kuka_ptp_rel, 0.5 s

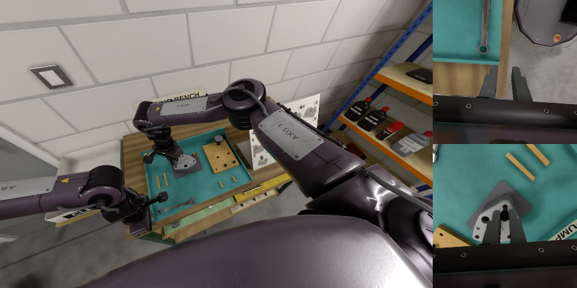R joints 91 -8 -111 60 -73 12 19, 504 70 913, -3 -2 -100, 63 77 -3, 11. L joints 97 49 -124 134 -65 -17 -94, 292 180 897, 0 0 -100, -100 -9 0, 20. Torso joints 786. Base. Camera 128 -19 1489, 58 -18 -79, -29 -96 0

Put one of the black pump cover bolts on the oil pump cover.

R: PTP_REL {A1 -0.55, A2 -0.15, A3 -0.28, A4 -0.30, A5 0.39, A6 -0.28, A7 -0.05}
R: GRIP(0.0)
